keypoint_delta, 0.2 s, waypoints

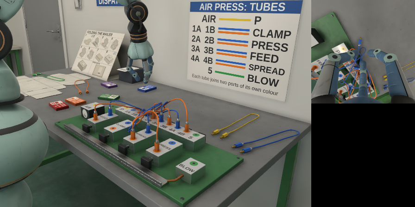R -46 259 1013, 8 98 20, 98 -4 -17, 27, tips 0 -22 147, 18 10 147, -19 11 147. Base. Camera 406, 0 34 94, 100 0 0

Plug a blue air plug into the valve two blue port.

R502514500496496519496504489t500500501i500500500m500500500 B500500500
